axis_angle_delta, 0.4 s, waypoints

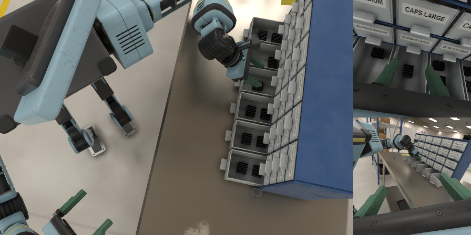R 498 -73 196, -25 97 -7, 88 26 41, 110. L 411 550 104, 55 54 -63, 70 -71 1, 57. Camera 599 105 1012, -22 16 -96, 54 84 1

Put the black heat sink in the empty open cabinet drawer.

right position: 0.0 0.0 0.0
left position: -1.2 -1.1 4.4; rotation: 0.74 -0.67 -0.02 4.6; gripper: 11.0
